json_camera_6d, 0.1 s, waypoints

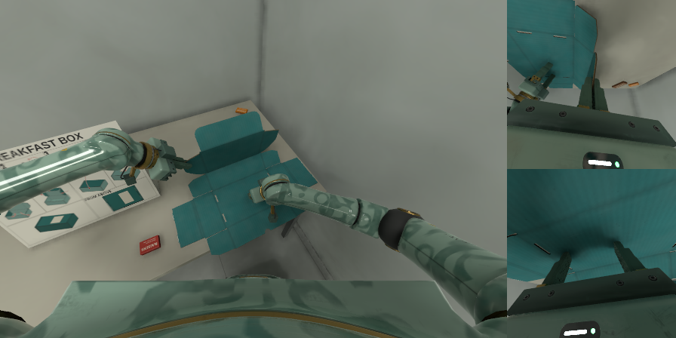R 28 90 665, -18 16 97, -93 30 -22, 80. L -219 -14 553, 44 13 89, -44 -83 34, 2. Base. Head 0 54. Camera 611, 0 -58 -81
{"right": {"position": [0.028, 0.090, 0.665], "rotation": [0.325, 0.941, -0.090, -0.928, 0.300, -0.221], "gripper": 0.080}, "left": {"position": [-0.219, -0.014, 0.553], "rotation": [-0.783, 0.543, 0.304, -0.442, -0.829, 0.344], "gripper": 0.002}, "base": [0.000, 0.000, 0.000], "head": [-0.001, 0.951]}

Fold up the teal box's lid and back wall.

{"right": {"position": [0.029, 0.099, 0.674], "rotation": [0.313, 0.942, -0.122, -0.930, 0.278, -0.242], "gripper": 0.080}, "left": {"position": [-0.211, -0.005, 0.542], "rotation": [-0.783, 0.540, 0.308, -0.434, -0.830, 0.351], "gripper": 0.000}, "base": [0.000, 0.000, 0.000], "head": [0.011, 0.945]}
